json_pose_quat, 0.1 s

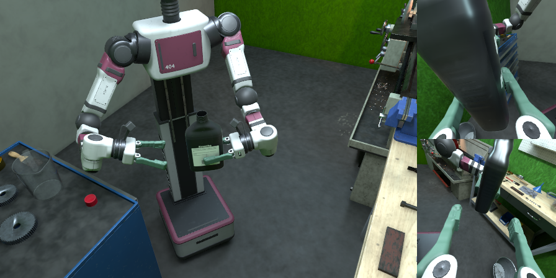R 428 -197 1105, 24 91 -35, 97 -24 4, 92. L 462 -53 1078, -26 -95 -17, -97 26 -1, 55. Camera 1186 -319 1789, -72 27 -64, 40 92 -5
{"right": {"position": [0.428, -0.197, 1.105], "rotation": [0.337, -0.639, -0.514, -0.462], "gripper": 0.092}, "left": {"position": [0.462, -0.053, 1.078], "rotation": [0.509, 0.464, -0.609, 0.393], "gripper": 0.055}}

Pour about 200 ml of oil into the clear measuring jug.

{"right": {"position": [0.431, -0.170, 1.132], "rotation": [0.394, -0.600, -0.465, -0.519]}, "left": {"position": [0.461, -0.053, 1.080], "rotation": [0.510, 0.464, -0.608, 0.394], "gripper": 0.046}}
